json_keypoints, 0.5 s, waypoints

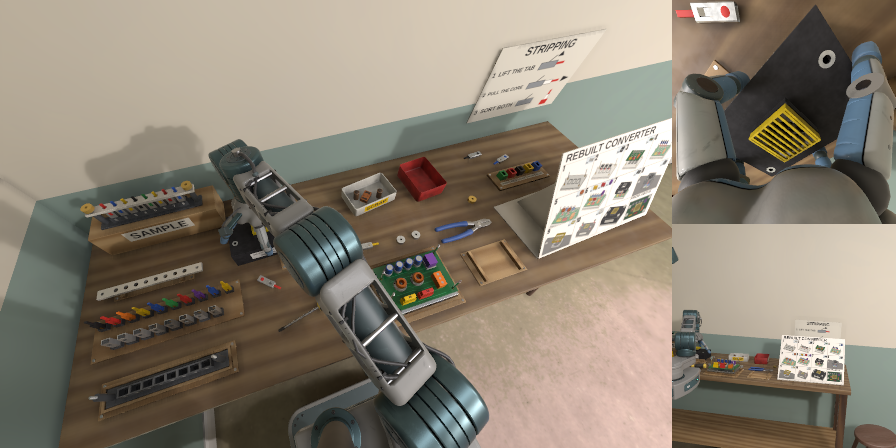R -94 661 48, 0 0 -100, 2 100 0, 123, tips 0 -69 157, 108 0 150, 0 73 158, -111 0 149. Base. Head 70 58. Camera -36 228 696, 18 50 -85, 94 -34 0
{"arm": {"points": [-94.0, 661.5, 167.9, -95.1, 589.6, 48.1, -92.8, 732.9, 47.8], "thumb": [0.0, -69.0, 157.3], "index": [108.4, 0.0, 150.0], "middle": [0.0, 73.3, 157.9], "ring": [-111.0, 0.0, 148.8]}, "base": [0.0, 0.0, 0.000], "head": [1.220, 1.012]}

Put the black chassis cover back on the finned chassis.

{"arm": {"points": [-88.5, 657.3, 215.7, -89.4, 592.7, 95.9, -87.4, 721.0, 95.4], "thumb": [0.0, -43.9, 155.5], "index": [101.8, 0.0, 153.8], "middle": [0.0, 33.2, 154.8], "ring": [-105.9, 0.0, 151.8]}, "base": [-0.1, 0.0, 0.000], "head": [1.219, 1.012]}
